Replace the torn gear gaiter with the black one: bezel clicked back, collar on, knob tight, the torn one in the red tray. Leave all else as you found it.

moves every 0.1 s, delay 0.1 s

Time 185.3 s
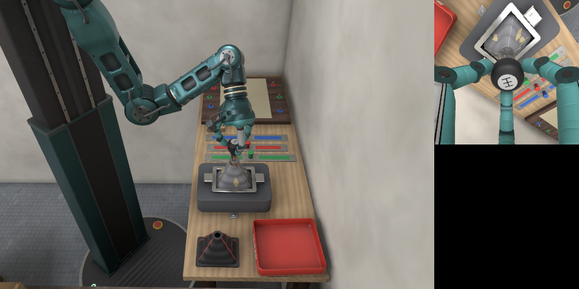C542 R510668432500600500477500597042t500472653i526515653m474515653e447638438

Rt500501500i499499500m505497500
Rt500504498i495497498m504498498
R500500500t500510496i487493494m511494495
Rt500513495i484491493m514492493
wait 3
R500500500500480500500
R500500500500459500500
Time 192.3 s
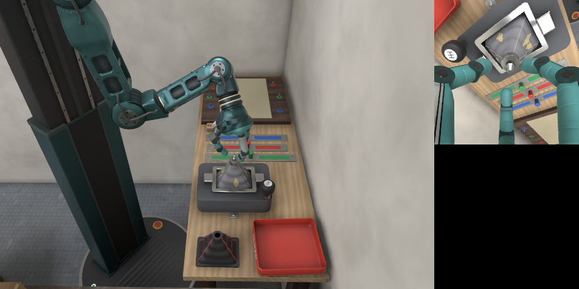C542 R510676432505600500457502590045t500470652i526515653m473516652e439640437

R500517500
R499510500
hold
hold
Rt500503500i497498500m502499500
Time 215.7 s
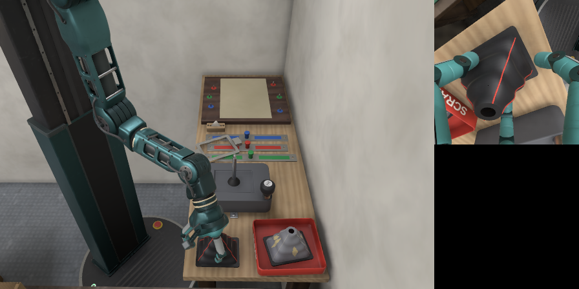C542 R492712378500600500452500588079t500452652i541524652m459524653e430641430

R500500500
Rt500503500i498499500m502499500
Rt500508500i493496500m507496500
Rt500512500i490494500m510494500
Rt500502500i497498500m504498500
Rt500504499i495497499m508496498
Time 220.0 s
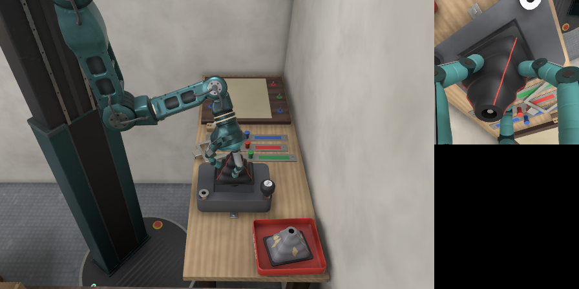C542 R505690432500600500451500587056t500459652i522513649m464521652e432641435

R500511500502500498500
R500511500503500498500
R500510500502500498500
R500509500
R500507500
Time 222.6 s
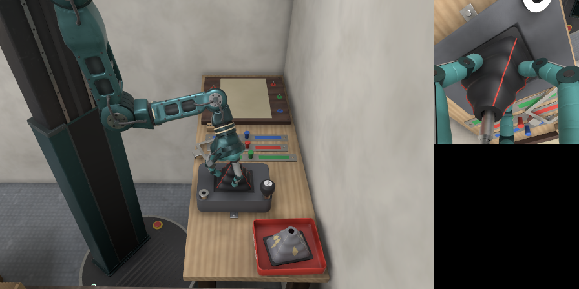C542 R505699432500600500451500587059t500457653i523513648m461522653e431641435

Rt500494500i514508503
Rt500497500i513508503m498501500
Rt500501500i510506502m501499500
Rm503498500
hold
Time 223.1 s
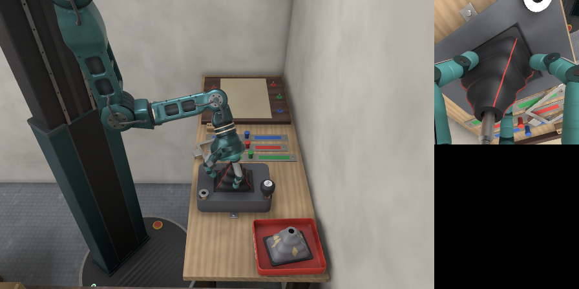C542 R505699432500600500451500587077t500452653i538522652m458524653e431641435

hold
hold
R500486500t500506500i495497500m505497500
R500472500t500511500i490494500m509495500
R499467501500498494500t500512500i490494500m511494500
R498467501499496487500t500502499i497498499m503498499
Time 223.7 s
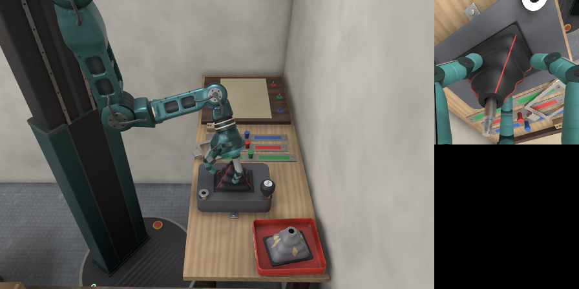C542 R505691432502600501451500587062t500461653i533519652m466520653e430641435

R495467502499495483500t500506498i493496498m508495498
R493465506499495483500t500503500i498499500m503498500
R490466512499495483500t500504499i496498499m505497499
R486471520501494483500t500499501i501500501m500500501
R480488529503493487500t500501500i498499500m502499500
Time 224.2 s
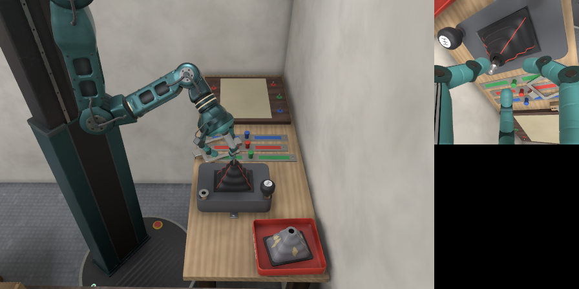C542 R503674435529596500446516583048t500467652i527516652m473516652e416641432

R475508536504492492500t500505499i494496498m507496498
R475523537504491497500t500500501i500500501m501500500
R477532534504491500500t500499501m497502501
R480538532503492502500i504502502
R481540530502492504500
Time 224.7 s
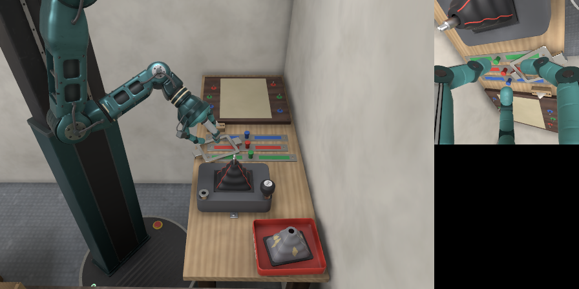C542 R490679453541591512437519575044t500468652i526515652m475514652e405637418

R483538527500492510500
R485536525497492515500
R487533523494493516500
R489529520493494515500
R491525516493495514500
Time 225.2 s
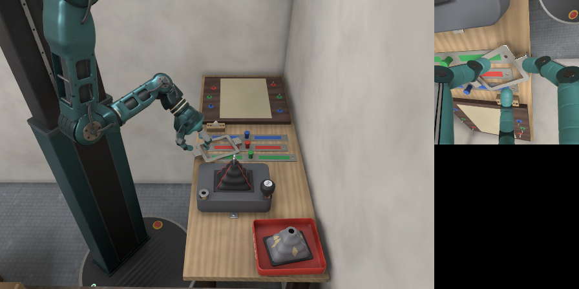C542 R480701468518598511423507564048t500468653i528516653m472516653e416640423

R493522513493496512500
R495517510494497509500
R496512508496498507500
R498506504498499504500
R499501501
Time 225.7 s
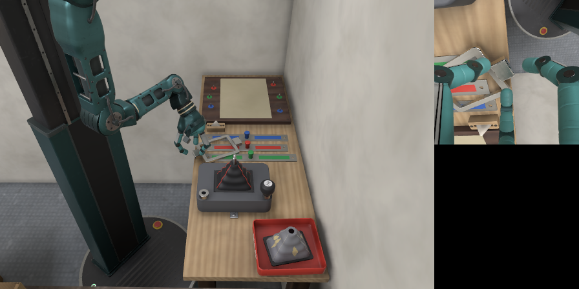C542 R476711474500600501419500558048t500468653i528516653m472516653e423641432

hold
hold
R500508500
R500516502500501500500
R500517502
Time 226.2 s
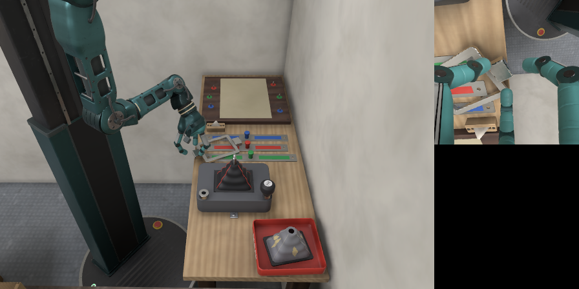C542 R476712474500600500419499559048t500468653i528516653m472516653e423641432

R500513501
R500507500
hold
hold
Rt500503500i497498500m503499500
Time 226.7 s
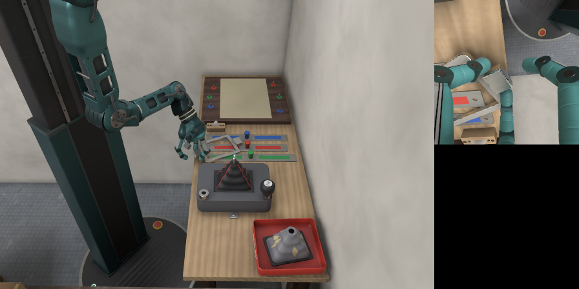C542 R476718474500600500419499559048t500468653i528516653m472516653e424641434

Rt500505500i495497500m504497500
Rt500505500
Rt500505500i495497500m505497500
Rt500500499i495497500m500500499
Rt500499500i495497500
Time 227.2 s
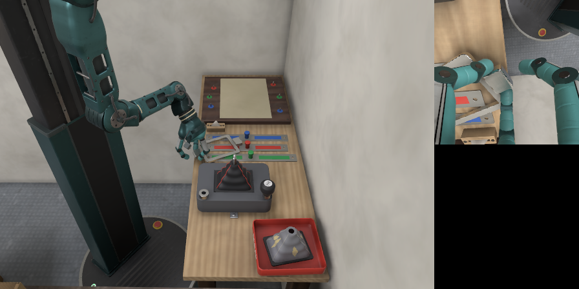C542 R476718474500600500419499559038t500472653i522513653m475515653e424641434

Ri495497500
Ri495497500
Ri495497500
Ri495497499m499500500
Ri495497499
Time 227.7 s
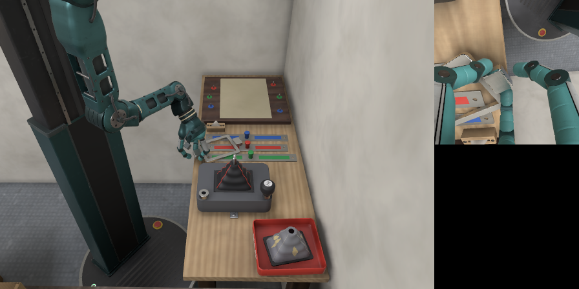C542 R476718474500600500419499559034t500470653i515508653m474515652e424641434

Ri495497500
hold
Ri496498500
Ri495497500
Ri495497500
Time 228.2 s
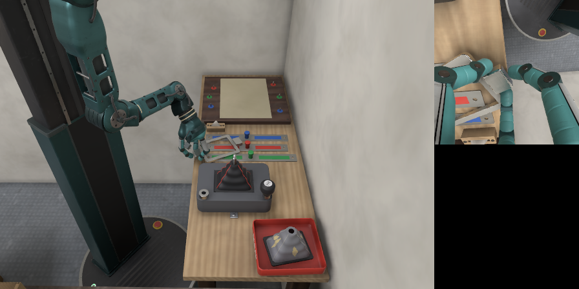C542 R476718474500600500419499559030t500471653i508505653m473515652e424641434

Rt500509497i491495494m509495497
Rt500522491i478487482m524486488
Rt500526487i474485475m530482482
Rt500528485i472484473m533481479
Rt500528485m534481479
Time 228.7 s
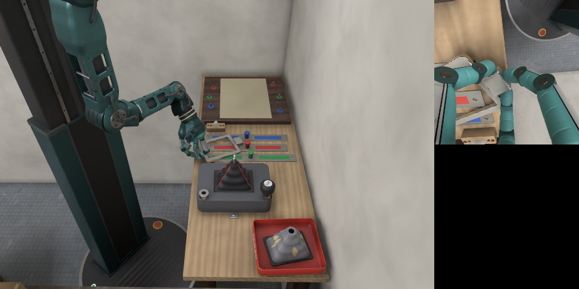C542 R476718474500600500419500559021t500474652i503502650m476514651e424641434

Rt500528485i472484473m534480478
Rt500529484i472484472m535480477
R501499500t500530484i471483471m536479476
R501491500t500531483i470483470m537479475
R500480500t500531482i470483469m538478473
R500471498t500532482i470483469
R501464496t500533481i469483468m539478471
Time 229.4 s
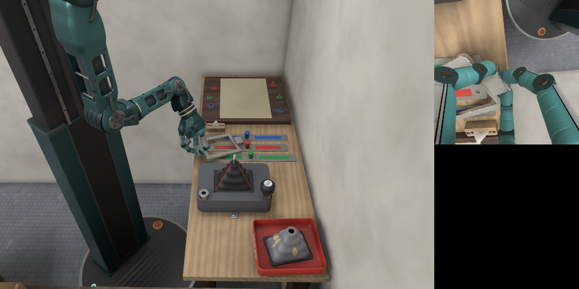C542 R476712474500600501419500559020t500475651i502501649m476514651e423641433

R502458492t500536478i467481463m542476467
R503455487t500537477i466481462m543475465
R504455481
R506457477499501500500
R507459473499505500500
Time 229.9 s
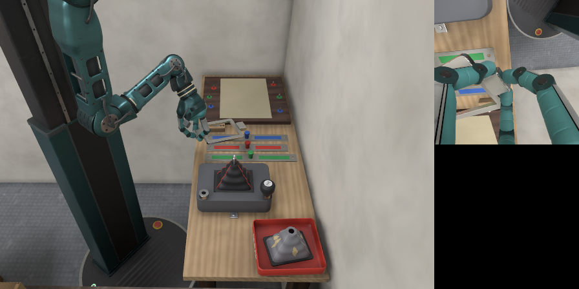C542 R478686466500600501420500560019t500475651i501501649m476514651e420641429

R507462469500508500500
R508466465500511500500
R510471462499512500500i467481463
R511478458499513500500
R511489456499513500500
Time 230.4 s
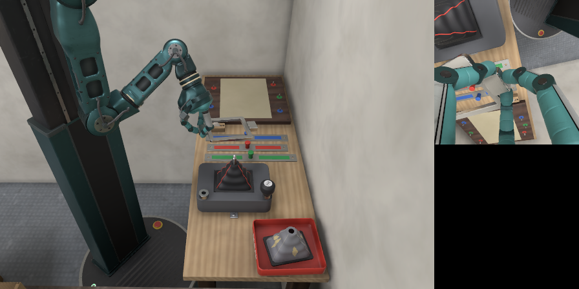C542 R483669446500600501433499575019t500475651i501501649m476514651e420641432

R510509460499513500500
R509528468499513500500t500537476i467482464m543475464
R505541481499510499500
R502546493499507499500
R500543499
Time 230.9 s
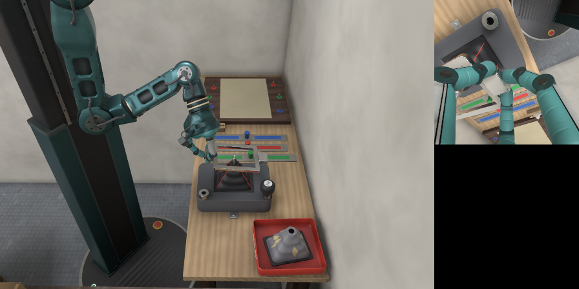C542 R487681432499600501449499586019t500475651i501501649m476514651e417641432

R500536501i467482465
R500528501
R500520500
R500511500
Ri467482466
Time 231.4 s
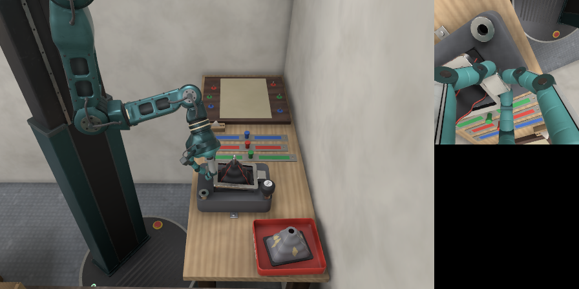C542 R487697432499600500450500587019t500475651i501501649m476514651e414641432

hold
hold
R499503500500501497500i467482466
R497507500500500495500i468483466
R496508500500500494500i468483467
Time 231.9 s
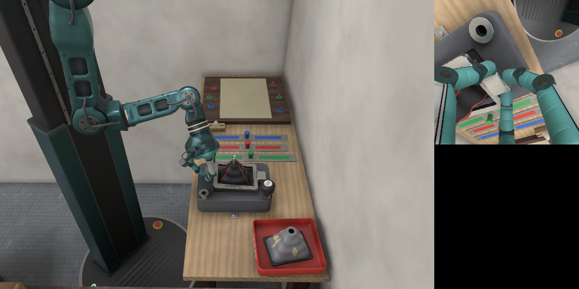C542 R486698432503600500451502587019t500475651i501501649m476514651e412640431

R497509500500500494500i468483467m543475463
R498509500501500494500i468483467
R498509500501500495500i468483467
R499508500i468483468
R499508500t500529483i474486477m535479475
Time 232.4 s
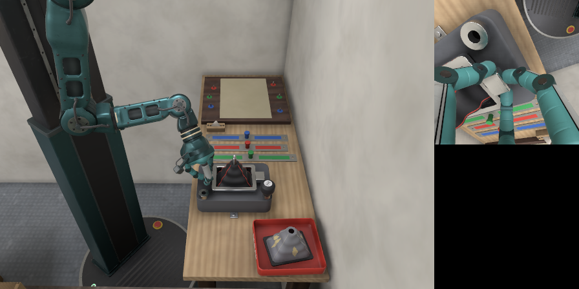C542 R486703432512599501451505587019t500475651i501501649m476514650e407639429

R500505500t500511496i490495494m514492495
Rt500499500i501500500m500500501
Rt500499500m499500500
Rt500499500i501501499m499500499
Rt500499500i501501499m499501499
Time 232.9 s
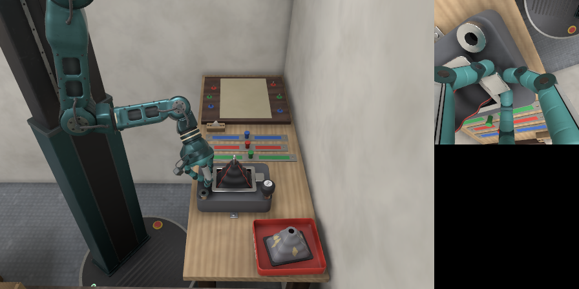C542 R485704432512599501451505587024t500473651i503502650m474515652e407639429

Rt500495500i507504500m496502499
Rt500492501i515509502m495503501
Rt500490502i518510503m495503502
Rt500491502i520512503m498501501
Rt500498501m501500500
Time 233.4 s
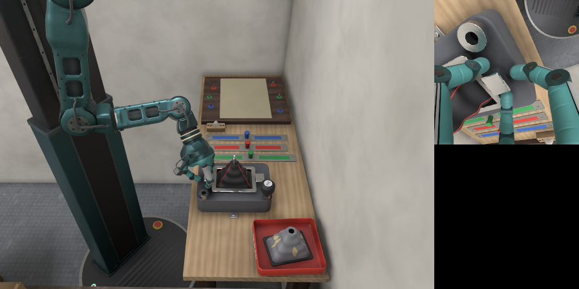C542 R486704432513599501451505587042t500465652i514508649m468518652e407639429

Rt500504500i512507503m504498500
Ri508505504
Rt500505500m504498501
Rt500506498i500500501m507496498
R498501500t500516495i488493496m519489492
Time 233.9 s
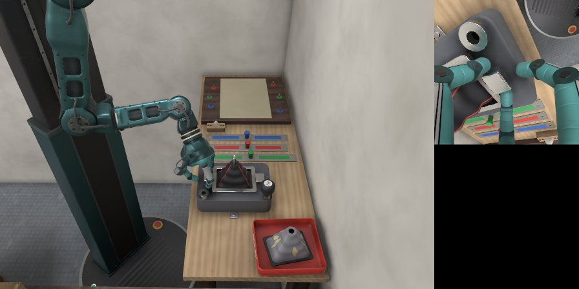C542 R486704432512599501451505587039t500469652i519511649m473515652e407639429

R498496500t500500501i509505504m500500501
R498490500t500495501i513508504m495503501
R497489500t500487501i519511504m488507501
R499491500t500483500i516509501m485509500
Rt500483500i515509500m485509500
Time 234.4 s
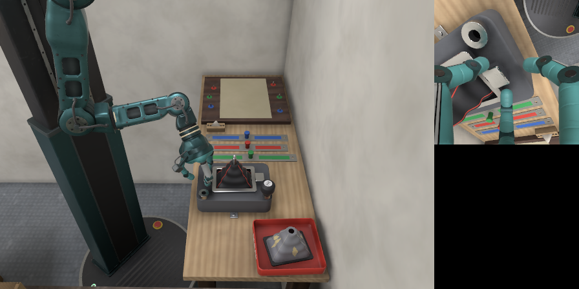C542 R485700432512599501451505587062t500460653i533519653m466520653e406639429

R503499500499500501500t500485500i515509500m486508500
R506499500499500502500
R509499500500500503500
R511499499501500504500
R513498499500500505500
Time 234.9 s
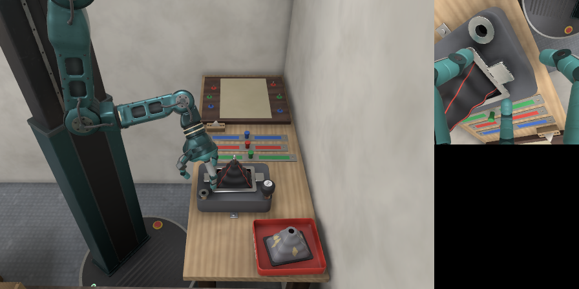C542 R488699432508600501451503587093t500445653i547527653m452527653e411640431

R516498500500500507500
R519497500500500508500
R521497499500500508500
R521498499500500508500
R519498499500500507500
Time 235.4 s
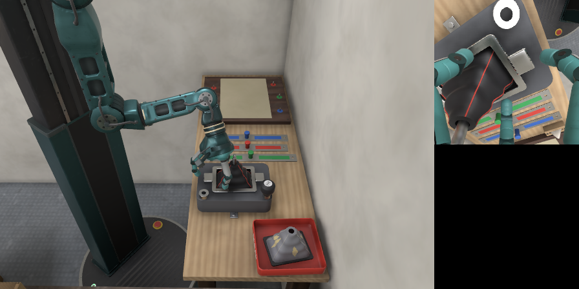C542 R498698432493600501451496587094t500445653i548528653m452528653e428641435

R516498500500500506500
R511500500500500504500
R507502500500500503500
R503505500
R501507500
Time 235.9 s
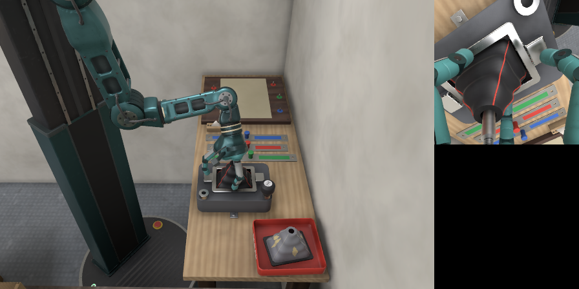C542 R504699432486599501451492587094t500445653i548528653m452528653e438640436

R500508500
R500507500
R499509500t500499500
R500512500
R500514500t500499500m499501501
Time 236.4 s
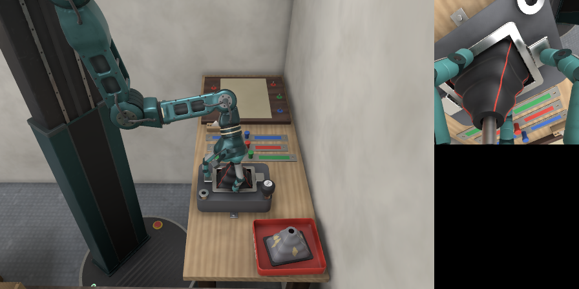C542 R504700432488599500451494587094t500445652i548528653m452528652e438640436

R500515500
R500515500
hold
hold
R500502500500500504500t500506501i495497500m506497502
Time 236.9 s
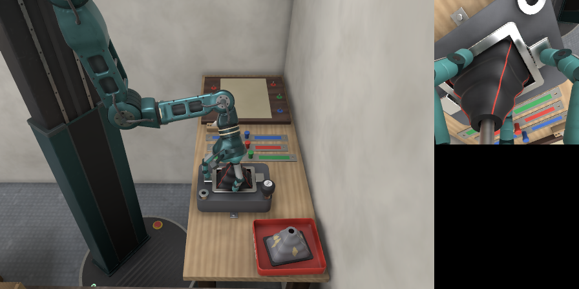C542 R504701432490599500451495587094t500444652i548528653m452528651e437640436

R500491500500500502500t500512501i490494500m511494502
R500479499499500496500t500512500i490494500m511494500
R497470499499500489500t500512500i490494500m510494500
R493465498499500485500t500512500i489494500m511494500
R490463495499500485500t500512500i489494500m511494500
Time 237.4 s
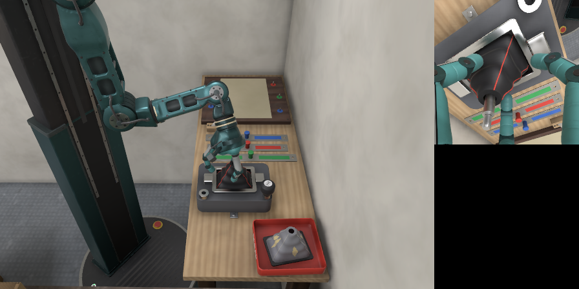C542 R504691432500600500451500587066t500459653i536521653m464521653e432641435

R483471487499500489500t500508498i491495497m509495497
R477485480498500495500t500524491i472484486m529483486
R475507478t500502500i498499500m502499500
R476524479499500502500t500509497i489494496m511494496
R480530483500500506500t500490504i511506506m488507506
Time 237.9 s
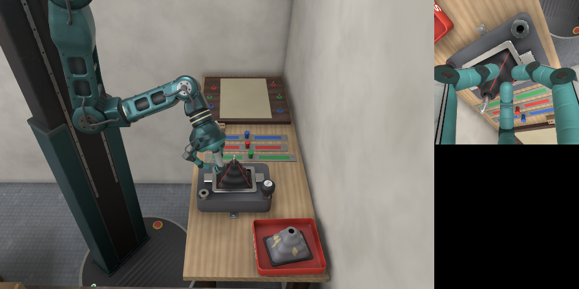C542 R493684423513599498451508587024t500478650i517510648m484509648e414640433

R484528487501500509500
R490523491502500508500
R494517494502500506500
R497509496501500504500
hold
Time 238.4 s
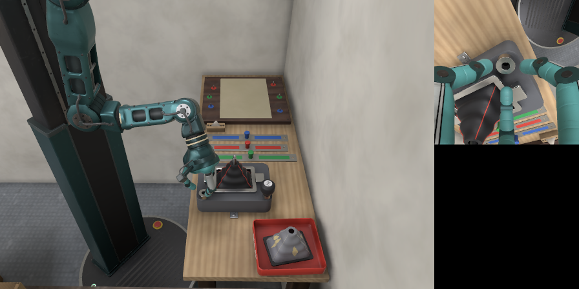C542 R486697417500600501451499587041t500471652i525514652m475514652e412640435

hold
hold
R501501500500497500500
R502503500500494500500
R501505499500492500500
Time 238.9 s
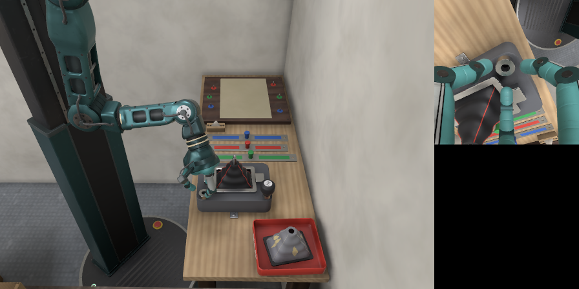C542 R486697417500600500447499585041t500471652i525514652m475515652e411640435

R501506499500491500500
R501507500500492499500
R501508500500494499500
R501510500
R501511500
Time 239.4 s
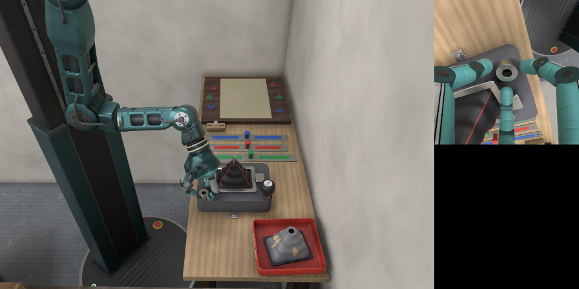C542 R487701417500600500437500578042t500471652i525514652m475515652e410640435

hold
R500502500
Rt500502500i499499500m502499500
Rt500504500i497498500m504498500
Rt500504500
Rt500504500i497498500m504498500
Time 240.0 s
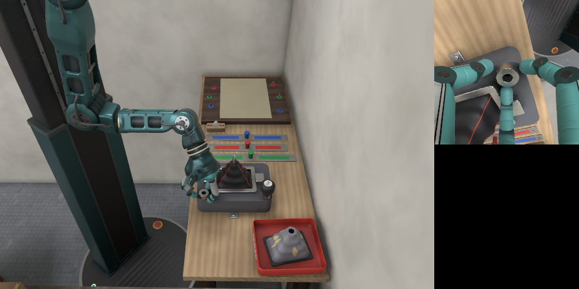C542 R487704417500600501437500578038t500473652i524514652m477514652e410640435

Rt500504500i497498500m504498500
Rt500504500i497498500m504498500
Rt500504500i497498500m504498500
Rt500504500i497498500m504498500
Rt500501500i499500500m501499500
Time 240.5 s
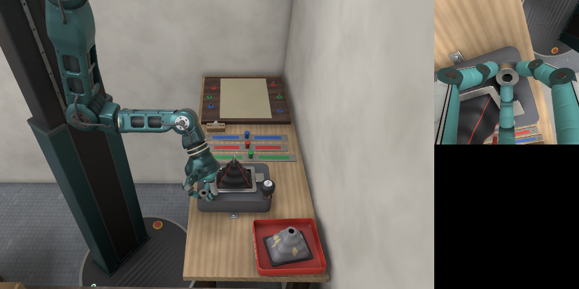C542 R487704417500600500437500578026t500479652i519511652m482510653e410640435

Rt500503498i495497497m505497497
Rt500506497i491495496m509495495
Rt500508496i490494495m511494494
Rm510494495
Rt500507497
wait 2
R501489500
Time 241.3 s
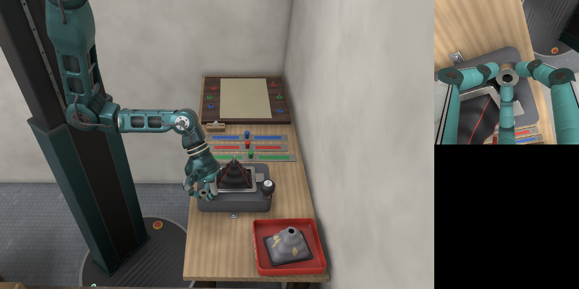C542 R487704417500600500437500578024t500480651i518511652m483510652e410640435

R502478501
R507470504
R513465508
R520462513
R526461516
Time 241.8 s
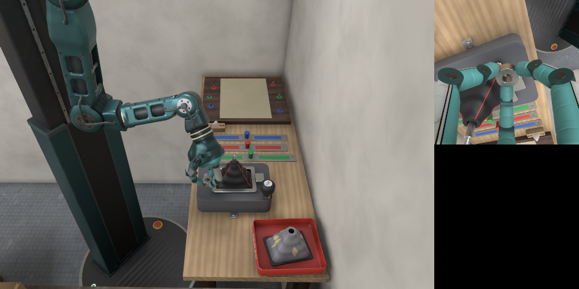C542 R491689419500600500437500578024t500480651i518511652m483510652e413640435

R530463518
R531467520
R529476519
R526485516
R518498511
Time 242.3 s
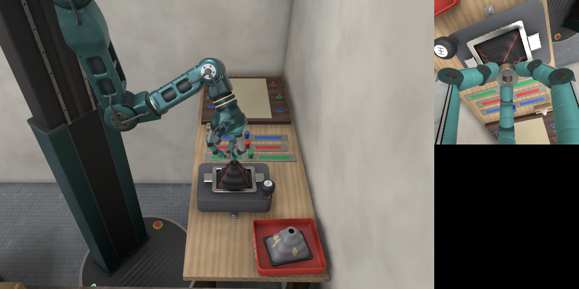C542 R508672430500600500437500578024t500480651i518511652m483510652e437640436

R509507506
R503507502
hold
hold
R499506500
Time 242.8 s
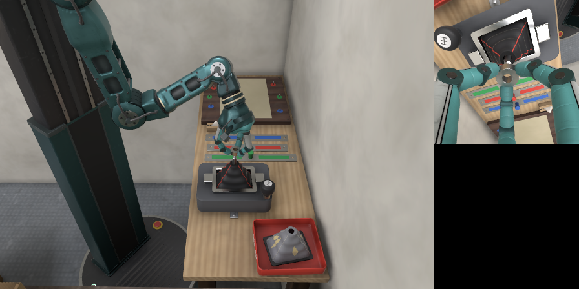C542 R510674432500600500437500578024t500480651i518511652m483510652e439640436

R498512500
R498516500
R499517499
R500517499
R500515500t500505498i493496497m508496497
